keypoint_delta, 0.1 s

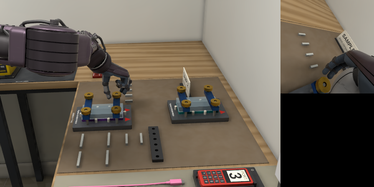R -82 471 875, 0 100 0, 79 0 61, 37, tips 12 14 105, 20 64 105, 5 64 105, -8 34 53, -18 32 48. Base. Camera 537, -1 48 88, 100 2 0

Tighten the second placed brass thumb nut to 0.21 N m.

R500498500504500502496501497t500501500i500500500m500499500r500500502l500500500 B500500500
